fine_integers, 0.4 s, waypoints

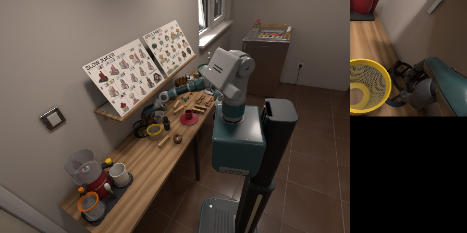R 597 -347 857, 23 11 -97, 84 47 26, 19, tips 15 30 124, 21 64 125, 4 64 125, -13 65 121, -28 67 109. Base. Camera 82 503 1661, 26 -73 -63, -96 -25 -12
59701,-34694,85724,15100,25654,3181,1942,1520,2962,12412,2077,6381,12531,395,6428,12519,-1259,6465,12127,-2777,6695,10921,0,0,0

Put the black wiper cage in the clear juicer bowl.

59925,-34692,83441,15000,25732,3203,1982,1514,2936,12418,2076,6400,12536,396,6445,12526,-1263,6528,12111,-2754,6747,10912,6,5,1
